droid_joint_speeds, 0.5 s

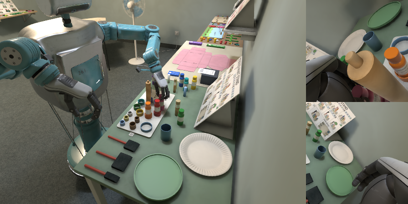R joints 134 77 -101 114 96 -71 16, 485 -333 1074, 0 0 -100, 92 38 0, 41, tips 15 19 124, 21 75 126, 4 75 125. L joints 92 43 -94 112 51 -58 52, 534 120 863, 1 1 -100, -89 46 0, 20, tips 16 -29 124, 22 -64 125, 4 -65 125. Torso joints 238. Base. Camera 854 -592 1419, -37 71 -61, 89 45 -1

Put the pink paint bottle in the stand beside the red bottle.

[0.00, 0.00, 0.00, 0.00, 0.00, 0.00, 0.00, 0.57, 0.000, 0.000, 0.000, 0.000, 0.000, 0.000, 0.000, 0.000, 0.000, 0.09, 0.03, 0.05, 0.03, 0.13, -0.07, -0.06, 0.72, -0.003, 0.028, 0.005, 0.002, -0.022, 0.004, -0.001, -0.016, 0.003, 0.000, 0.000, 0.000, 0.000]
